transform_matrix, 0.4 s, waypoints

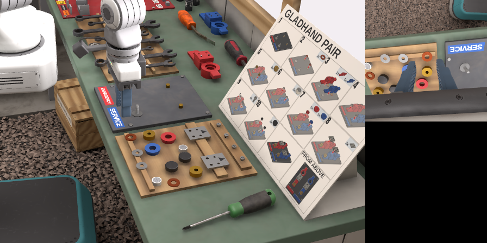R 310 -435 105, 0 0 -100, -13 99 0, 33. Base. Camera 193 -1447 775, 20 80 -57, 98 -20 5
matrix: -0.991 -0.132 -0.002 0.310 -0.132 0.991 -0.003 -0.435 0.002 -0.002 -1.000 0.105; gripper: 0.033
base: 0.000 0.000 0.000

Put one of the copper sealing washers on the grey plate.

matrix: -0.991 -0.135 -0.003 0.328 -0.135 0.991 -0.003 -0.436 0.003 -0.002 -1.000 0.069
